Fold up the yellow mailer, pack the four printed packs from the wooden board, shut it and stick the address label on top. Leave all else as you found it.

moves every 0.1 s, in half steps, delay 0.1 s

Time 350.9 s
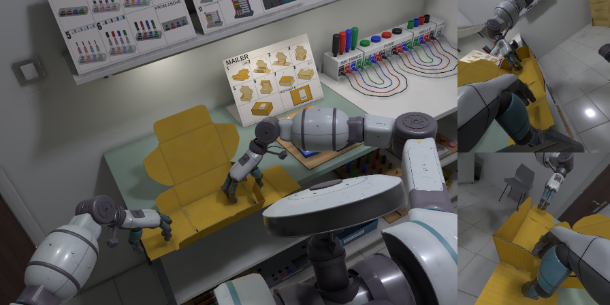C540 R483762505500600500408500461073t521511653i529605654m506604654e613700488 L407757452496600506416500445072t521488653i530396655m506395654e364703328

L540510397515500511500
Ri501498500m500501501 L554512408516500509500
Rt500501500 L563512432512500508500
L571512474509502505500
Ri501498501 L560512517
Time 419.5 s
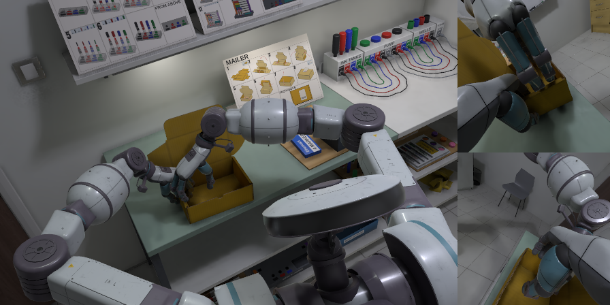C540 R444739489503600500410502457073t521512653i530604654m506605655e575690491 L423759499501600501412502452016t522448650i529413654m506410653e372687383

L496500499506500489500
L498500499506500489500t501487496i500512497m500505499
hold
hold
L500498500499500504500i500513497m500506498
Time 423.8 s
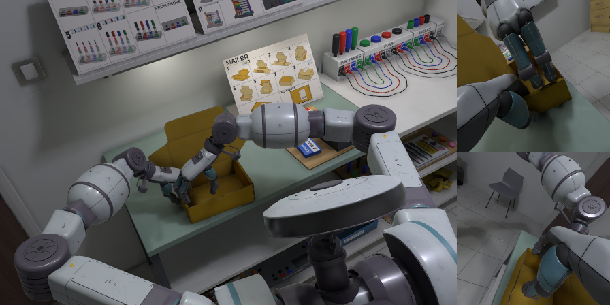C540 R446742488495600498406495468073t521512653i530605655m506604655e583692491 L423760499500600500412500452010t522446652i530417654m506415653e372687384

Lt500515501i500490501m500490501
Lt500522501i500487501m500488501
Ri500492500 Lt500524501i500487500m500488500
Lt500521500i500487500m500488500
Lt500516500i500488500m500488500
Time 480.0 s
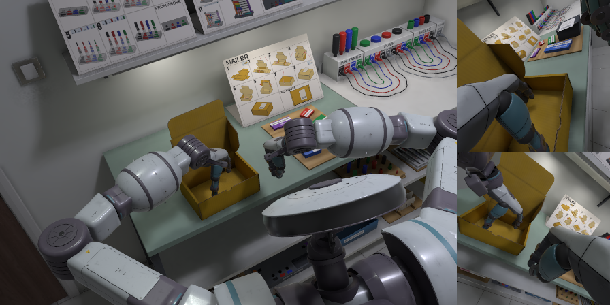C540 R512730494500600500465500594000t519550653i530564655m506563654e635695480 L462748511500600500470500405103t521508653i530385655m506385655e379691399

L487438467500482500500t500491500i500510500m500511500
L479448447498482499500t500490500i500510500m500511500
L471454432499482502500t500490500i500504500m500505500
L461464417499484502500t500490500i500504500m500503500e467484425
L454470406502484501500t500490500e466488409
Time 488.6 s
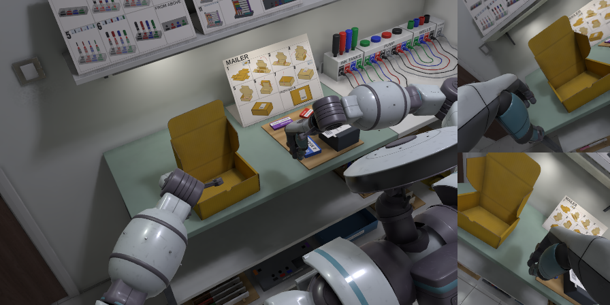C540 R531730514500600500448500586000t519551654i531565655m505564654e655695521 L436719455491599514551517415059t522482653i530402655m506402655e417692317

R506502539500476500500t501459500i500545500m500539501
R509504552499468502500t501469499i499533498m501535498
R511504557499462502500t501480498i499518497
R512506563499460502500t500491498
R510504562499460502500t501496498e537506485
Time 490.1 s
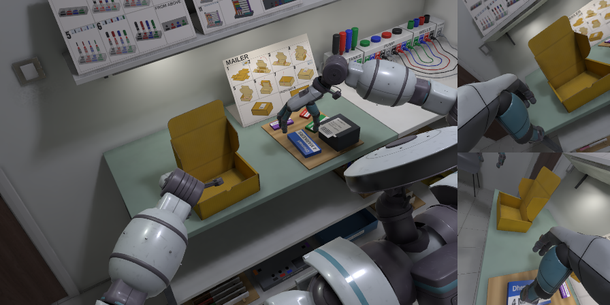C540 R538732556499600499400499507092t521502653i530614655m506614655e667703518 L436719455491599514551517415059t522482653i530402655m506402655e417692317

R508504563502460501500
R510506564502462501500
R509516557501464498500
R507528547501468498500
R504538536501478498500
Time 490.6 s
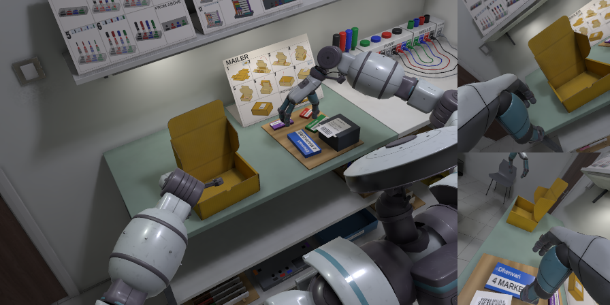C540 R541734571498600499404498473092t521502653i530614655m506614655e655706521 L436719455491599514551517415059t522482653i530402655m506402655e417692317

R503542524501486498500e478510504
R502540513501492498500e490508502
R502532505
R500518500
R500506500
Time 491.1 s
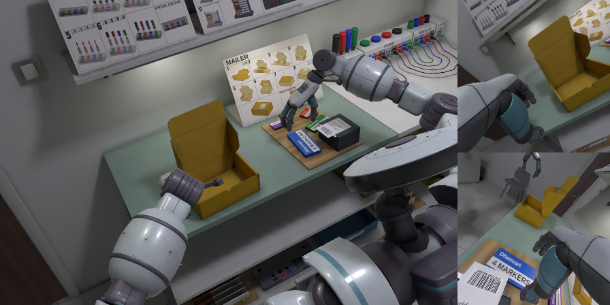C540 R542743577499600499408498461092t521502653i530614655m506614655e649709522 L436719455491599514551517415059t522482653i530402655m506402655e417692317

R500500500
hold
hold
R497512501
R495526502500498500500
R493548501
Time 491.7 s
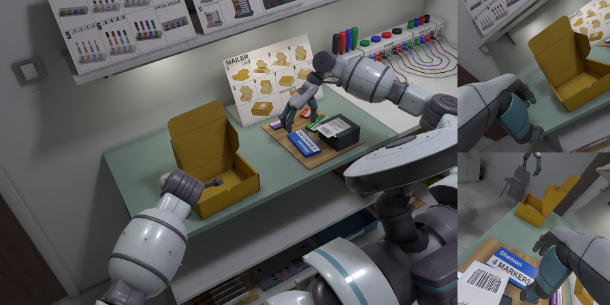C540 R542745577499600499408499461092t521502653i530614655m506614655e649709522 L436719455491599515551517415059t522482653i530402655m506402655e417692317

R493562501
R496566500e500524496
R498556499
R500538500
R500522500
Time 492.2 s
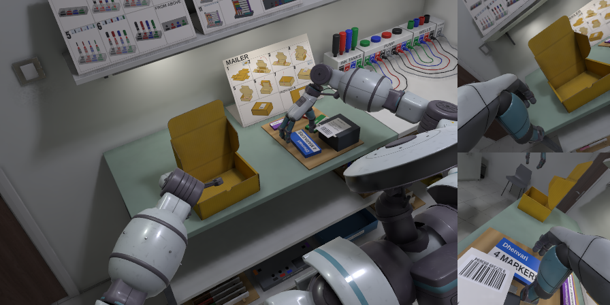C540 R540759577499600499408499460092t521502653i530614655m506614655e648715522 L436719455491599514551517415059t522482653i530402655m506402655e417692317

R498508499
hold
R500504500
hold
Rm499501500
Rt500505500i500498500m500497500
Rt500506500i500496500m500495500
Rt500506500
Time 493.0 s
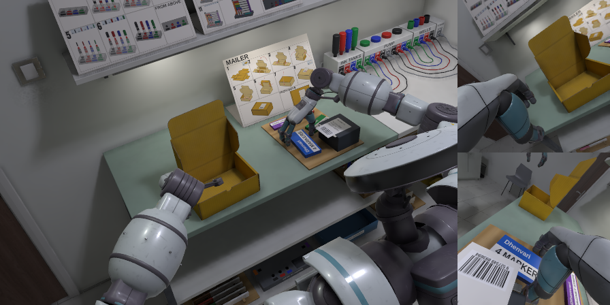C540 R540761577499600499408498460091t521502653i530614655m506614654e648717521 L436719455491599515551517415059t522482653i530402655m506402655e417692317

Rt500506500i500496500m500495500
Rt500506500i500496500m500495500
Rt500506500i500496500m500495500
Rt500506500i500496500m500495500
Rt500506500i500496500m500495500
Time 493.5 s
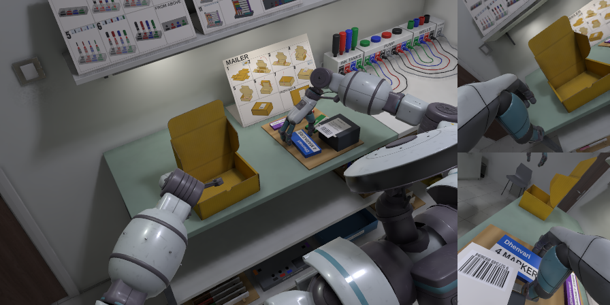C540 R540761577499600500408499460078t521509653i530607655m506607654e648716521 L436719455491599515551517415059t522482653i530402655m506402655e417692317

Rt500506500i500496500m500495500
Rt500506500i500496500m500495500
Rt500501500i500495500m500495500
Rt500503501i500499500m500499500
Rt500510500i500495500m500498500
Rt501518499i500491499m500497499
Rt501520498i500490499m500495499
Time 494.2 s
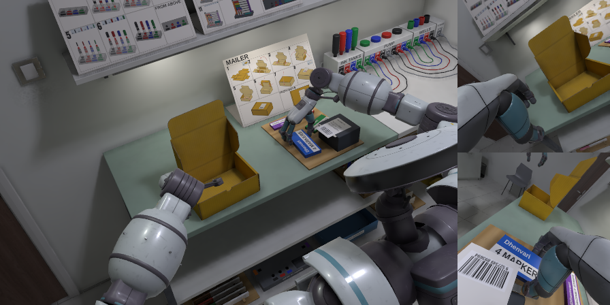C540 R540761577499600500408499460068t521513653i530602655m506602655e648716521 L436719455491599515551517415059t522482653i530402655m506402655e417692317

R500504500t501520498i500488499m500493499
hold
Rm500493499
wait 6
R500496500
R500486500
R500466500
R500442500
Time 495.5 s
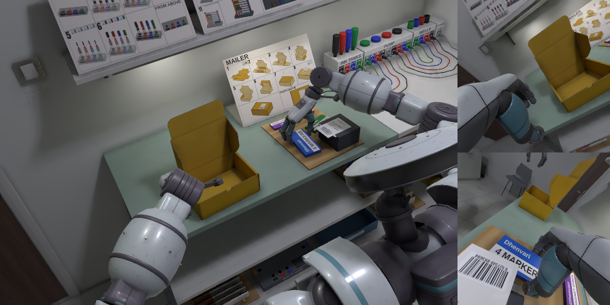C540 R540760577499600499408499460066t521514653i530601655m506601654e648716521 L436719455491599514551517415059t522482653i530402655m506402655e417692317

R499420497e499462506
R497406496500502500500e499454506
R497408489500506500500e504458505
R491422477500512500500e513468500
R488446462500520500500
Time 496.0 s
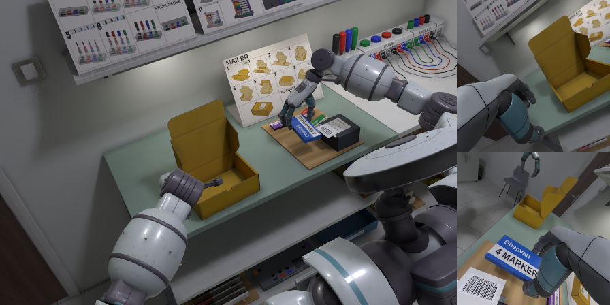C540 R540739575499600500407499463066t521514653i530601655m506601654e648708523 L436719455491599514551517415059t522482653i530402655m506402655e417692317

R482468448500530500500
R479484437499536502500
R475492431499538502500
R475496428499538502500
R475498428499540502500e535488489
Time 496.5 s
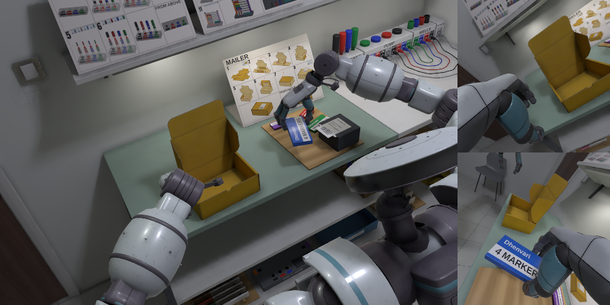C540 R534733561499600500400499490066t521514653i530601655m506601654e658704521 L436719455491599515551517415059t522482653i530402655m506402655e417692317

R475500426499540502500e530484491
R475498426499540502500e519482494
R475498426500540500500e513484498
R474496430500540500500
R474498430499540502500
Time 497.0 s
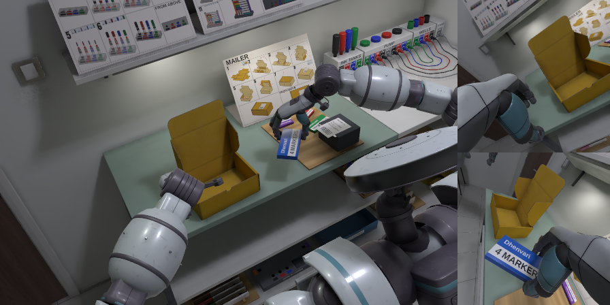C540 R528732545499600501402499522066t521514653i530601655m506601654e664701519 L436719455491599514551517415059t522482653i530402655m506402655e417692317

R470496428499540502500
R466498428500538500500
R451500429500538500500e439484518
R435502434500536500500e416484522
R421502436500534500500e389486523
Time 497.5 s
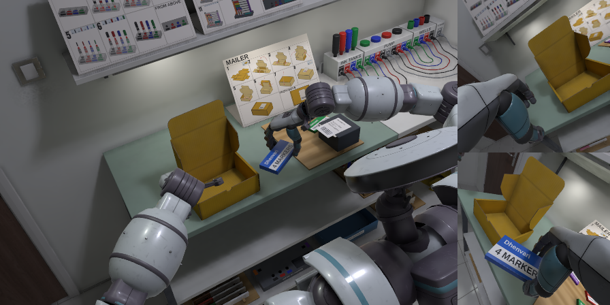C540 R518732525499600501418498557066t521514653i530601655m506601654e656698521 L436719455491599514551517415059t522482653i530402655m506402655e417692317

R411504437500534500500e372488521
R404502438500534500500e361486515
R399504443501532498500e351488508
R400506450501530498500e358488500
R401508469500524500500
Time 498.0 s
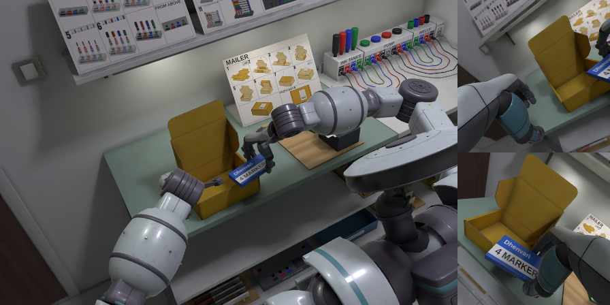C540 R495733510499600500438499578066t521514653i530601655m506601654e625695526 L436719455491599514551517415059t522482653i530402655m506402655e417692317

R405510496502518501500
R414514518502512501500
R427516536e434504488
R444514538500502500500e457502491
R462510534e476502494
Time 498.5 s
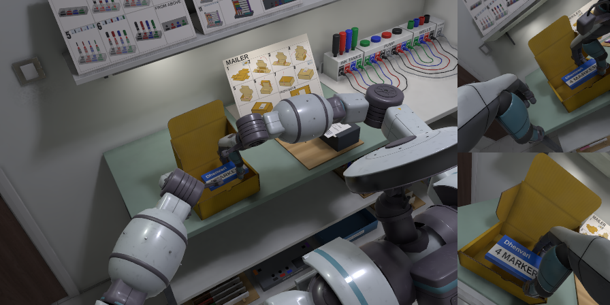C540 R475736511500600501448499585066t521514653i530601655m506601654e599695523 L436719455491599514551517415059t522482653i530402655m506402655e417692317

R478504520
R493502510
hold
hold
Rt502519498
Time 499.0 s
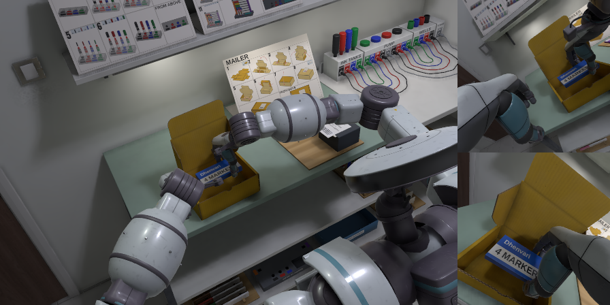C540 R469738515500600501448499586066t521514653i530601655m506601654e595695522 L436719455491599514551517415059t522482653i530402655m506402655e417692317

R499502502
R497510505
R495524509
R494550511
R494570512502502501500e498536499
R495582509e503542499
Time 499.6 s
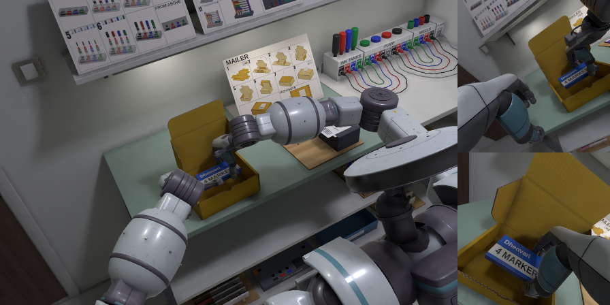C540 R468742517500600501448499585066t522515653i530601655m506601654e595698522 L436719455491599515551517415059t522482653i530402655m506402655e417692317

R496580503e501540498
R500566500499500502500e501532498
R501550498
R500528500
R501516498
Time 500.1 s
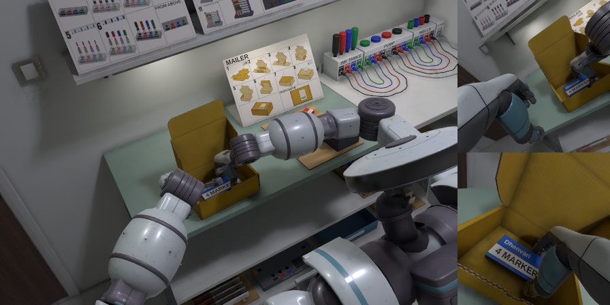C540 R468760518499600501449499586066t522515653i530601655m506601654e595707522 L436719455491599514551517415059t522482653i530402655m506402655e417692317

R500506500
R500502500
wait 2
Rt501510500i500494500m500497500
Rt501500500i500499500m500499500
Rt500499500i500501500m500501500
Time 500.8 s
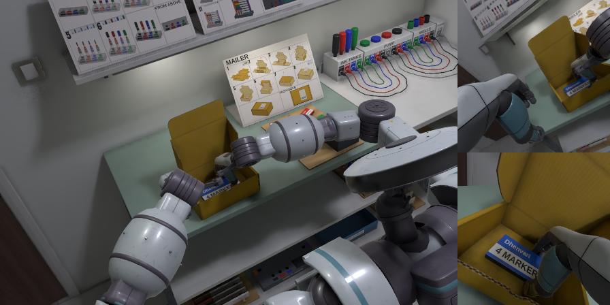C540 R468762518499600501449499586068t522513653i530602655m506602655e595708522 L436719455491599514551517415059t522482653i530402655m506402655e417692317

hold
Rt500499500i500501500m500501500
Ri500501500m500501500
Rt500495500i500504500m500505500
Rt500491500i500508500m500509500
Rt499490500m500506500
Rt499492500i500503500
Rm500502500
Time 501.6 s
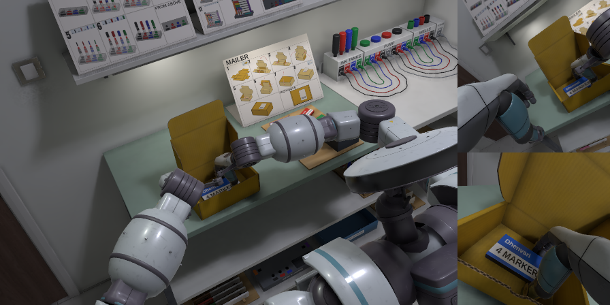C540 R468762518499600501449499586084t522506653i530610655m506609655e595708522 L436719455491599514551517415059t522482653i530402655m506402655e417692317

hold
Rt500503500m500500499
Rt501509501i499497500m500498500
R500496500t501514500i499494500m500496499
R500490500t501514500i500493500
R500474500t500497499i500502499m500502500
R500454500i500505500
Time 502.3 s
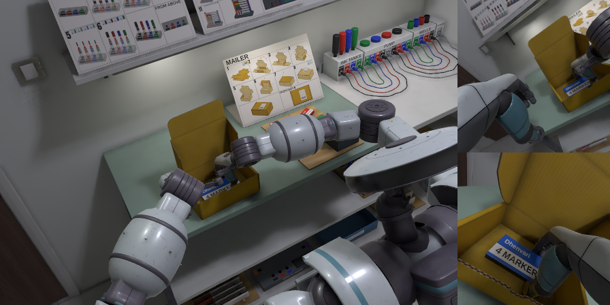C540 R468762518499600501449499586072t522514653i530605655m506607654e595708522 L436719455491599514551517415059t522482653i530402655m506402655e417692317

R500432500t499491500i500505500e495460502
R500418500t500496500i500502500e495452502
R500420500t500499500e497454501
R500440500
R500464500
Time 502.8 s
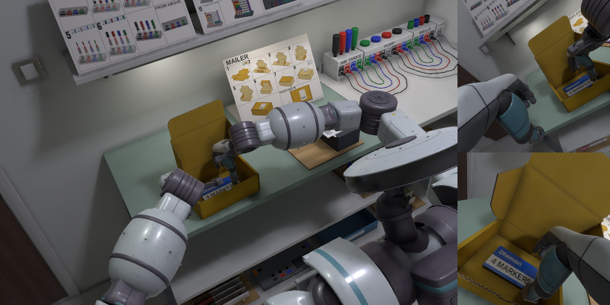C540 R468745518499600501449498586085t521505653i530610654m506610654e595699522 L436719455491599514551517415059t522482653i530402655m506402655e417692317

hold
hold
R499500502
hold
hold
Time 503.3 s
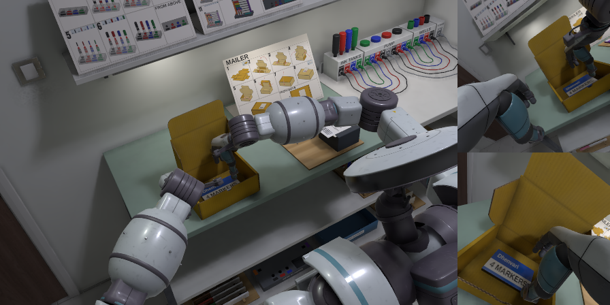C540 R468741518499600501449499586084t521506653i530611654m506610654e594697522 L436719455491599514551517415059t522482653i530402655m506402655e417692317

hold
R507496490t500505500i500496500m500497500
R517492477t500506500i500494500m500495500
R529486458t500506500m500495500
R542480445t500505500i500494500m500495500e516486504
R557476444t500500501i500499500m499500500e530482507
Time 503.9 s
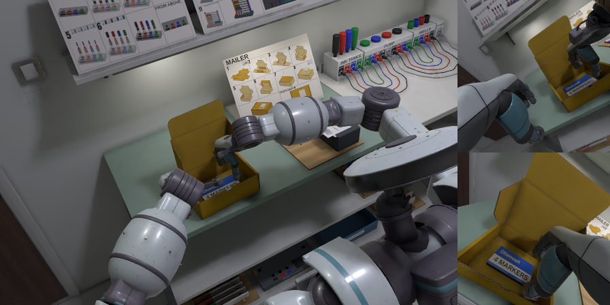C540 R471739514499600501449498586074t522511653i530605654m506606654e596697522 L436719455491599514551517415059t522482653i530402655m506402655e417692317

R570476457499498497500t500505500i500497500m500499500e549482510
R583480485t500501500m500499500e569490511
R592486514499496497500m500499500e588498512
R599490539498496499500t500507500i500493500m500496500e610500510
R600494555498496499500t500501500i500499500m500498500e619502506
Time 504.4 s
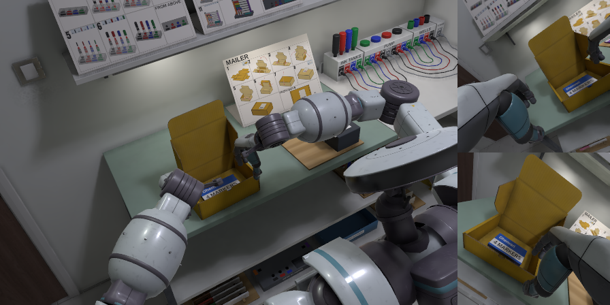C540 R488734506499600502447498585068t522514653i530601654m506603654e610694525 L436719455491599515551517415059t522482653i530402655m506402655e417692317

R598492567498496499500t500505500i500497500m500498500e624500500
R593498572499494497500t500497500i500503500e618504494
R585496579498494499500e612504489
R578498584498496499500
R571500593498496499500
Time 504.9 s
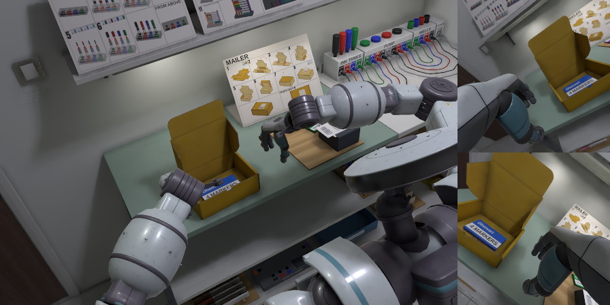C540 R514732525499600501443498582064t522516653i530600654m506601654e640694525 L436719455491599515551517415059t522482653i530402655m506402655e417692316

R567502596500494500500
R565502600500494500500e578504480
R565502600500496500500e569498480
R563500599500496500500
R563502599500496500500
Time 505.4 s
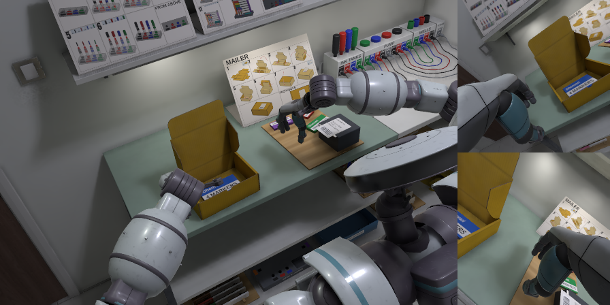C540 R530732547499600501440499580065t522515653i530600654m506601654e661696520 L436719455491599515551517415059t522482653i530402655m506402655e417692317

R563502599502494501500
R565502600e542504484
R565502600502496501500e535502485
R563500599500494500500e523500490
R563500599500494500500e521500491
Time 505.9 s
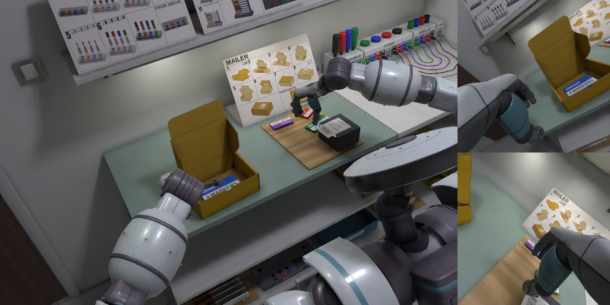C540 R548733574499600501436499577065t522515653i530600654m506601654e672698516 L436719455491599515551517415059t522482653i530402655m506402655e417692317

R563504599500496500500e512504495
R563504596502496501500e509504496
R559510590502496501500e506506497
R551518574502496501500e499506502
R537520558
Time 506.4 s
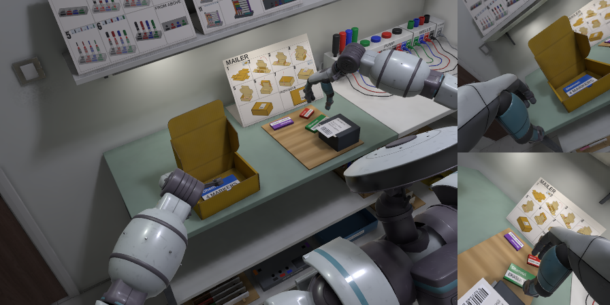C540 R564734598499600501432499574065t522515653i530600654m506601654e675698514 L436719455491599515551517415059t522482653i530402655m506402655e417692317

R522522536
R510520519
R505512507
R502504501
hold
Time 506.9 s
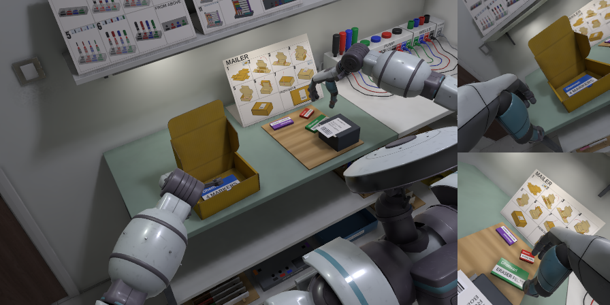C540 R568739605499600501432499573065t522515653i530600654m506601654e674700515 L436719455491599514551517415059t522482653i530402655m506402655e417692317

hold
hold
R504510502t500497500i500503500m500503500
R509522505500502500500t500496500i500504500m500504500
R512542506m500503500
R511558508500504500500
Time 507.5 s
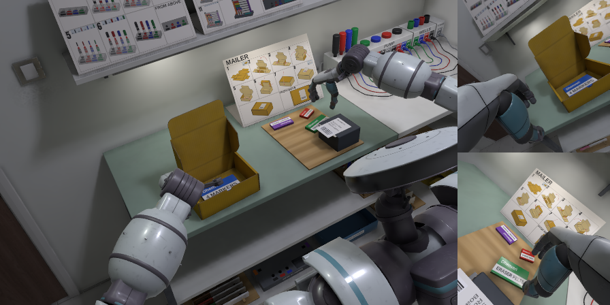C540 R569741605499600501432498574069t522513653i530603655m506603654e675701514 L436719455491599515551517415059t522482653i530402655m506402655e417692317

R506570505
R502572501e501522498
R500564500e501516498
R500550500
R500534500
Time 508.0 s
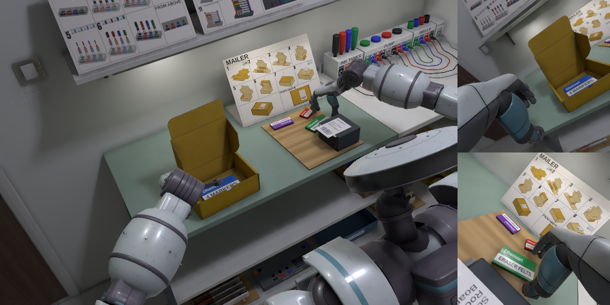C540 R571757607499600501434499575072t521512653i530604654m506604654e676707513 L436719455491599514551517415059t522482653i530402655m506402655e417692317

R500520500
R500508500
hold
hold
hold
Rt500504500i500496500m500497500
